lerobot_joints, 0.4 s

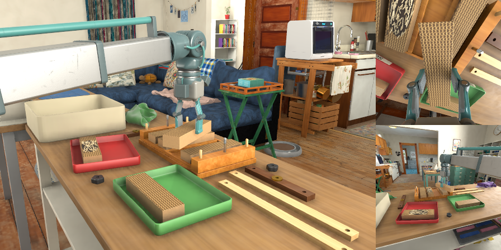R joints -17 95 178 178 0 -95 -10, 827 238 922, 0 0 -100, 46 -89 0, 51. Torso joints 591. Camera 332 -503 1179, 53 80 -27, 83 -55 0
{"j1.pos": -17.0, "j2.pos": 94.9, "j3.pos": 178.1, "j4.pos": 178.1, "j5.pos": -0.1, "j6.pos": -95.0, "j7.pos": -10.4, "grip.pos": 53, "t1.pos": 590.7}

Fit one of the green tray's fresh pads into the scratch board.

{"j1.pos": -19.6, "j2.pos": 93.7, "j3.pos": 205.7, "j4.pos": 205.7, "j5.pos": 0.1, "j6.pos": -93.9, "j7.pos": 17.3, "grip.pos": 50, "t1.pos": 590.7}
